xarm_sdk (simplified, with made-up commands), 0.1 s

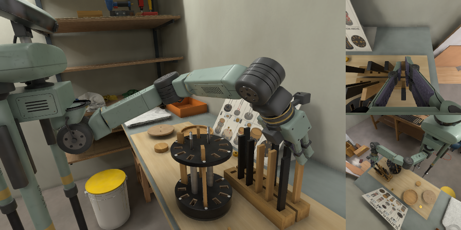R 798 -365 1003, 58 7 -81, 11 -99 0, 8. Base. Camera 398 -700 1272, 23 92 -31, 96 -27 -9
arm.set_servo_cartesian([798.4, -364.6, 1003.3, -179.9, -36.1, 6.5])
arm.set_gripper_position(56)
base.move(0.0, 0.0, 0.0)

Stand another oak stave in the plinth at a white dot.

arm.set_servo_cartesian([798.4, -364.6, 1013.3, -179.9, -36.0, 6.5])
arm.set_gripper_position(1)
